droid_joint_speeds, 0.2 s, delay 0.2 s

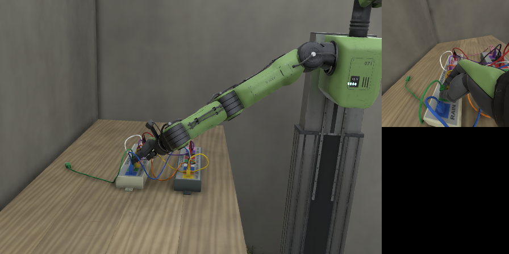R joints 15 56 53 -102 165, 267 -757 79, -3 -71 -70, -100 3 1, 3, tips 16 35 124, 16 60 127, 7 46 63, -10 43 56. Torso joints 730. Base. Camera 1477 -534 543, -96 -3 -27, -4 100 4

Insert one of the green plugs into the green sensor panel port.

[-0.01, 0.00, 0.01, -0.01, 0.01, 1.00, 0.000, 0.000, 0.000, 0.000, 0.000, 0.000, 0.000, 0.000, 0.000, 0.000, 0.000, 0.000, 0.000, 0.000, 0.000, 0.00]
